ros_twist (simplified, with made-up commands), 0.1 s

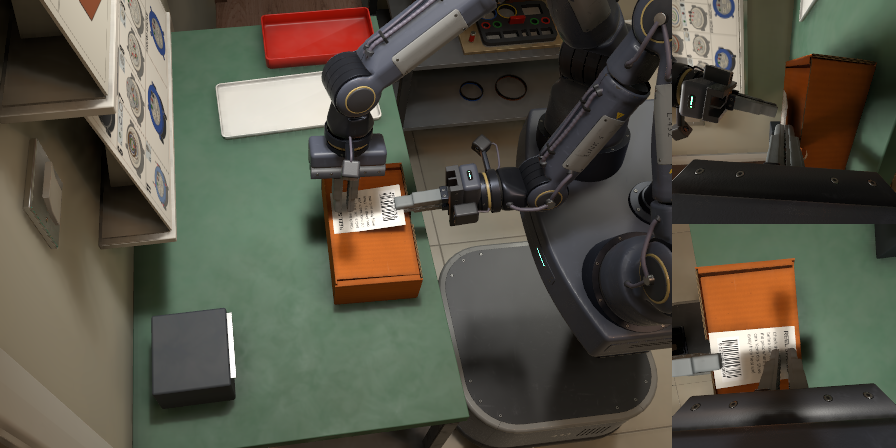R 512 -17 99, 4 24 -97, 100 -3 3, 9. L 418 -11 87, 99 -3 -16, -16 1 -99, 0. Base. Camera 620 555 1035, -8 -49 -87, -99 12 3

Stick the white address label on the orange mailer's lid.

right_twist: {linear: {x: 0.002, y: 0.001, z: -0.048}, angular: {x: 0.00, y: 0.00, z: 0.00}}
right_gripper: {position: 0.009}
left_twist: {linear: {x: 0.000, y: 0.000, z: 0.000}, angular: {x: 0.00, y: 0.00, z: 0.00}}
left_gripper: {position: 0.000}
cmd_vel: {linear: {x: 0.000, y: 0.000}, angular: {z: 0.00}}
